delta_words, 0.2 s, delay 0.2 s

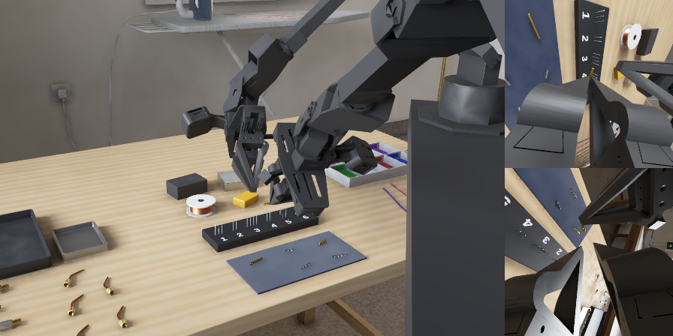R 2 344 791, 7 58 -81, 15 -81 -57, 14. L 42 360 764, -28 82 50, -22 -56 80, 1. Camera 444, 0 37 93, 100 -1 0

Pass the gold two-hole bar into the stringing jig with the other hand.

R right 10 down 14 near 14 ccw 1 tipright 1 open 1 L right 0 tipaway 0 close 1
